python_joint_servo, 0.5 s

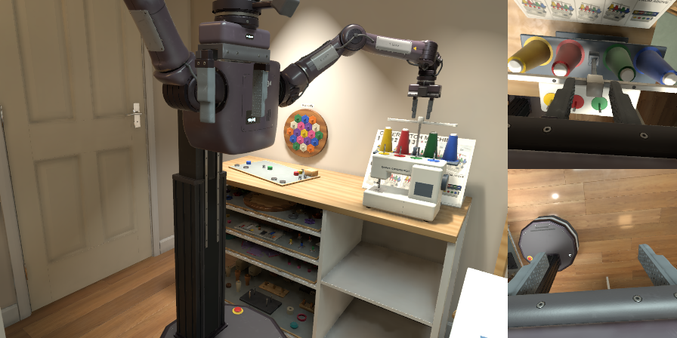R joints -2 143 5 96 -84 53 103, 399 -433 1201, 0 0 -100, 0 -100 0, 110. L joints -37 143 -23 52 -49 72 1, 449 671 1126, 0 2 -100, 100 0 0, 41. Torso joints 716. Base. Camera 739 -847 1251, -57 78 -25, 80 59 3
right.servo_j([-0.029, 2.502, 0.089, 1.679, -1.463, 0.928, 1.794])
right.gripper.move(0.110)
left.servo_j([-0.643, 2.492, -0.397, 0.906, -0.849, 1.259, 0.024])
left.gripper.move(0.041)
torso.move(0.716)
base.move(0.000, 0.000, 0.000)

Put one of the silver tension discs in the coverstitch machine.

right.servo_j([-0.032, 2.503, 0.090, 1.678, -1.462, 0.928, 1.794])
left.servo_j([-0.590, 2.544, -0.484, 0.905, -0.859, 1.345, -0.013])
